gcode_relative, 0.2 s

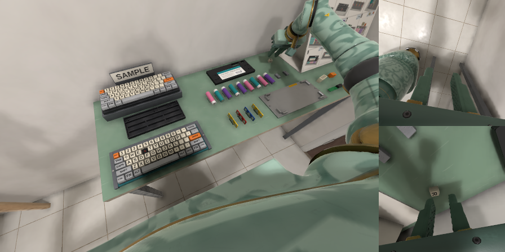R 586 -649 52, 38 -17 -91, 43 90 1, 23. L 340 452 121, 0 0 -100, 100 1 0, 30. Base. Head -24 60. Camera 177 -27 441, 46 -20 -87, -40 -92 0

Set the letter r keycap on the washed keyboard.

T1 G91 G1 X2.7 Y-12.1 Z-13.9 A0.0 B-0.4 C-2.2 S23.0
